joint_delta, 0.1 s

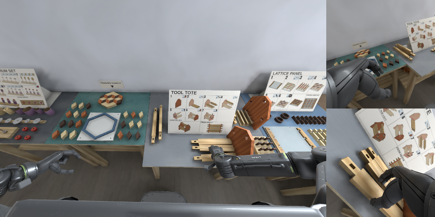R joints 55 58 -120 114 -7 -65 98, 351 -282 37, -1 -26 -96, 100 5 -2, 43, tips 13 11 105, 20 68 105, 6 67 105, -9 33 55, -18 33 50. L joints 79 120 -124 123 -42 20 137, 253 380 205, -1 -51 -86, -100 2 0, 42, tips 13 -12 105, 20 -67 105, 5 -67 105, -8 -34 55, -18 -33 50. Torso joints 923. Base. Camera 127 2 738, 63 1 -78, 2 -100 0

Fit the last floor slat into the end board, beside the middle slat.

R504506500509503497495501t500500500i500501500m500500500r500500500l501500499 L500500500500500500500499t500500500i500500500m500500500r500500500l501500499 B500500500
